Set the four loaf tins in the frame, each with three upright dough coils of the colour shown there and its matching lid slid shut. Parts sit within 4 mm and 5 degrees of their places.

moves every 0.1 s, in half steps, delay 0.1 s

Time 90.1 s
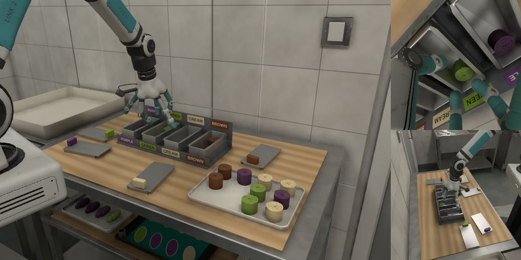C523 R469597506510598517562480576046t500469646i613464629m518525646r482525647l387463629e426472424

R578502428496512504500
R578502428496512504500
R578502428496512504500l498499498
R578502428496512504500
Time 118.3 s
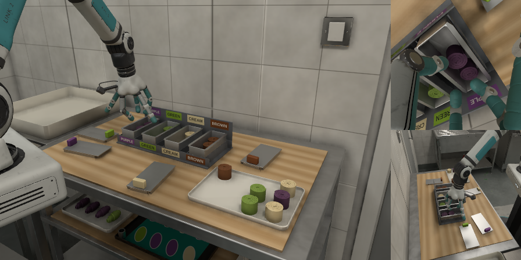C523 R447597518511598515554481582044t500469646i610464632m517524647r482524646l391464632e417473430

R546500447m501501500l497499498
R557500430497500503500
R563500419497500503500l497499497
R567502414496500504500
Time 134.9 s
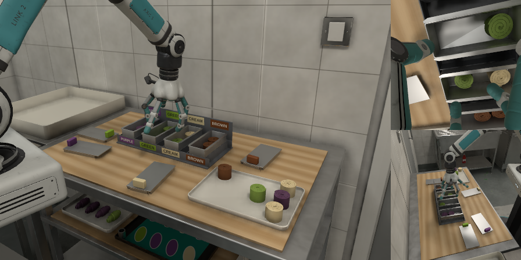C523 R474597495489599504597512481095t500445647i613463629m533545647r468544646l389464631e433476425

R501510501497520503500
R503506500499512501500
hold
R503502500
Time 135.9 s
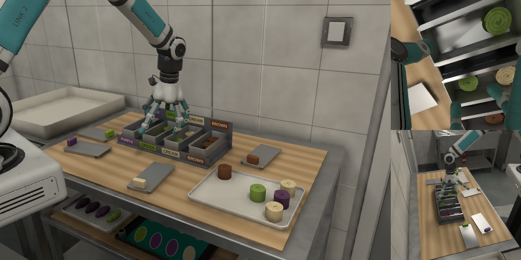C523 R473601495488599504595513472095t500445647i613463629m533545647r468544646l389464631e435478427

R501538501
R503528500
R503524497
R503516500
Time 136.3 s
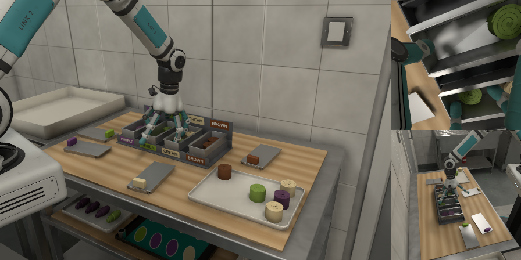C523 R473609495488599504595513472095t500445647i613463629m533545647r468544646l389464631e437481430

R503512500t500502500m499498500r501499500
R506508500r501499500l499500499
R507506499t500505500i498501502m498497500r502497500l501500501
R508502497t500505499i496502504m497496499r503497499l503501503
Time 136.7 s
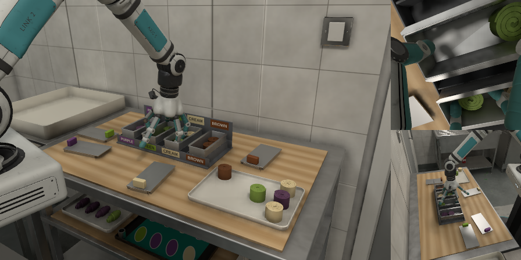C523 R473610495488599504595513472091t500446647i612463629m532544647r469542646l389464631e437481430

R507502496500498500500t500505499i495502505l504501503
R507502499t500505500i495502504m497496500r503498500l504501503
R507502499t500504500i496501503m497496500r502499501l503501502
Rt500504500i497501503r502498501l505502504
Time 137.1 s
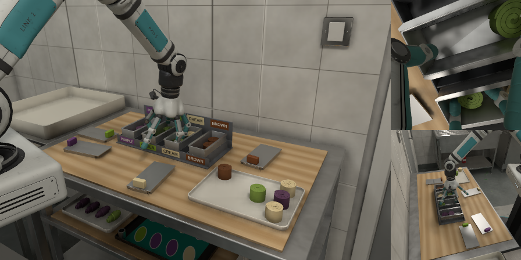C523 R474610495488599504595512473077t500453646i606466635m528539646r472536646l394466635e437481430

Rt500499501i507498494m500500501r500502501l493498494
Rt500501500m500500501r501501500
R503504500m500499500r501500500
Rt500505499i500499500m498497499r503498499l501500500
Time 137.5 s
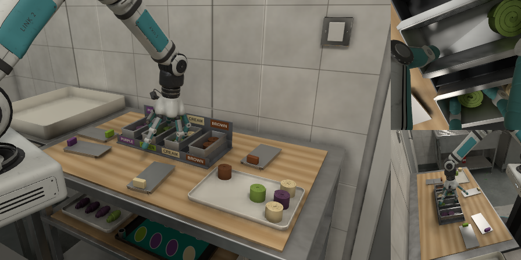C523 R474610495488599504595512473076t500454647i611464631m528538647r473536646l389464631e437482430

R506502500i496501503m497496499r503497499l505502505
Rt500504499i495502505l506502505
Rt500503500i495502505m497497500r502498500l506502505
Ri494502505r503498500l503501503
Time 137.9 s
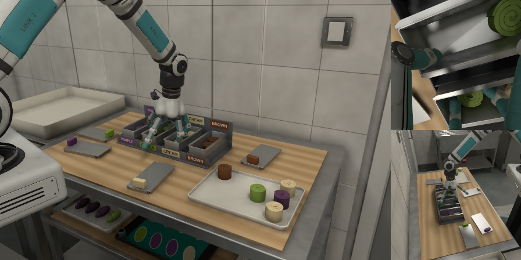C523 R475610495488599504595513473068t500459646i608465633m527535646r475533646l394466635e438482430

Rt500502500i497501502m497498500r503498500l499500499
Rt500498501i507497493m498499500r500501501l490497492
Ri511496490r500502501
Rl491497492
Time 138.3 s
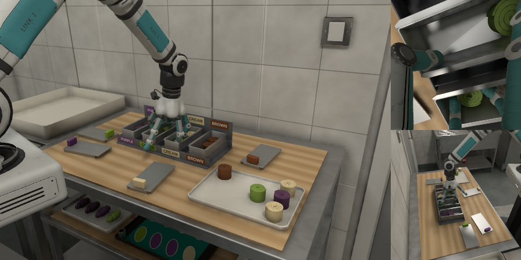C523 R475610495488599504595513473067t500460646i604466637m526534647r475533647l395466636e438482430

Rl494498494
Ri504499496m498500500r502501500l496499496
Ri504499496l496499496
hold
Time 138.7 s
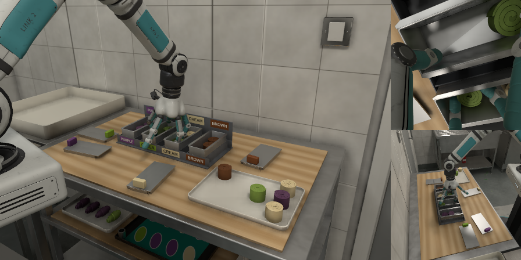C523 R475610495488599504595513473068t500459647i610464632m526534647r475534647l390465632e438482430

Rm497499500
R501498499l496498496
R501492499
R503484500r502501499
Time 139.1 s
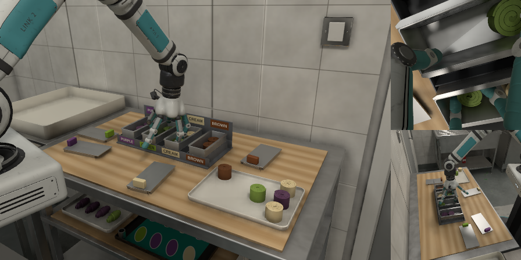C523 R474610495488599504595513473068t500459647i610464632m525534647r474534647l389464631e437481430

R503480500l499500499
R503472500m498499499
R503464500r503499499
R503460500l498499498
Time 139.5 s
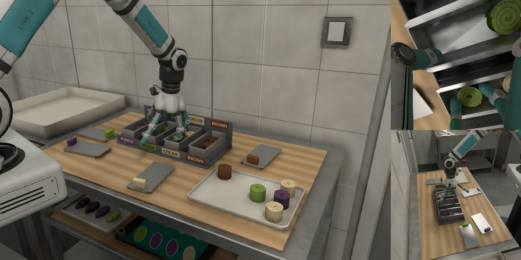C523 R474605495488599504595513473068t500459647i610464632m525534647r475535646l389464631e436478427

R504460501
R503466500l498499498
R503474500m498500500r503499500
R503486500499500501500
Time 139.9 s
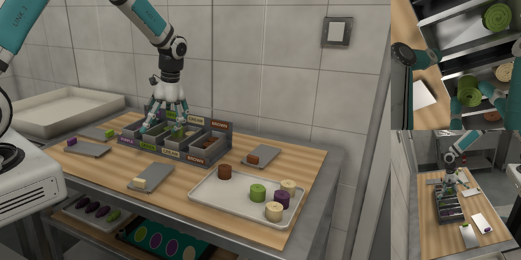C523 R474596495488599504595513473068t500459647i610464632m525533646r475535646l387463629e434475424

hold
Rr503499500
hold
R503500497m497500499r502498500
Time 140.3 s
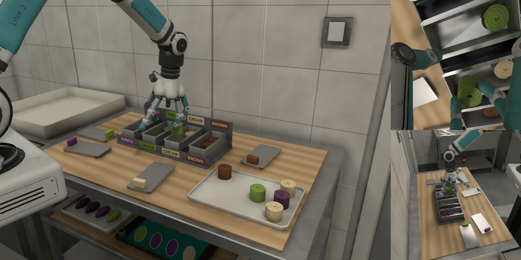C523 R474595495488599503595513473068t500459647i610464632m525534647r476534647l387463629e434475424

R506496491
R510492484
R515492473
R521494462m498500500
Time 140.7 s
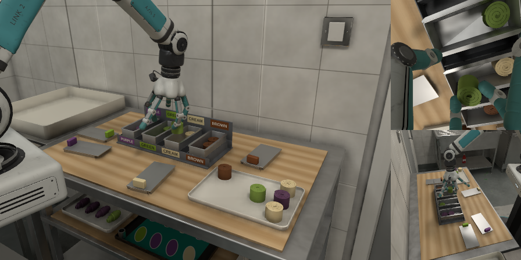C523 R475594492488599504595513473067t500459647i610464632m524534646r475533647l387463629e433474422

R525498452500498500500
R525500443500494500500r502500499
R529502436500492500500
R533502429500490500500
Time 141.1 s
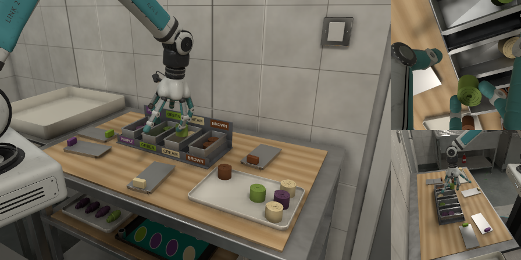C523 R480593481488599504596513475067t500458647i610464632m525534647r475533647l387463629e434471416

R533502426499490499500
R532502425497488500500r502501500
R533500426499488501500
R535502425500490500500
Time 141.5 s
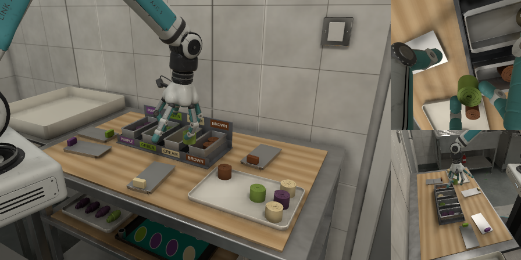C523 R486593465487599502598513483068t500458647i610464632m525534647r475534646l387463629e435469409

R533502426500490500500
R533502426499490499500
R533502426497490500500m498499500
R535504427500490500500
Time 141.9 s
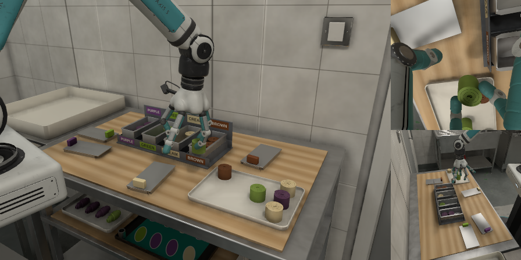C523 R493593449487599501599513491068t500458647i610464632m525534647r475534646l387463629e437467403

R535510427500488500500
R533520429499490499500
R529534439497492500500
R522546452
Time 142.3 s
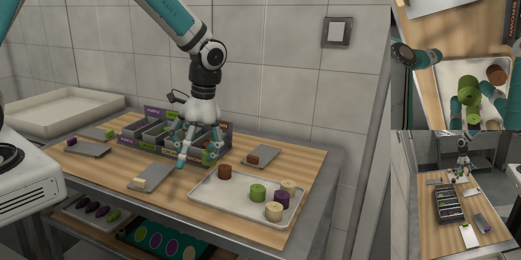C523 R499596434488599501599512498068t500458647i610464632m525534647r475534647l387463629e441468399

R517552469
R510552484
R506548494r502499500
R503540497
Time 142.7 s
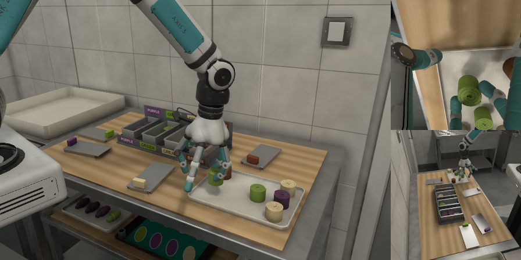C523 R501608428487599500599513499068t500458647i610464632m525534647r475534647l387463629e447472400

R503530500
R503520500t500498500m499500499r501500500
R503510500t500495500m501503499r499504500
R503504500t500492500m504507500r496507500
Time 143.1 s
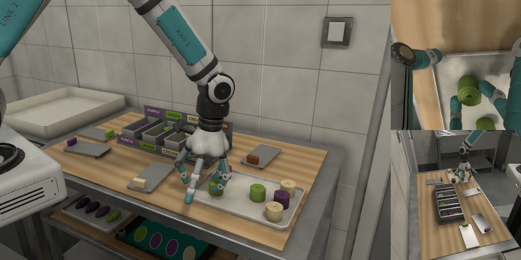C523 R502612428487599500599513499069t500457647i610464632m525534646r475534647l387463629e449474401

Rm504507500r496508500
Rr497504500
Rm502501500r498501500
Rr499499500
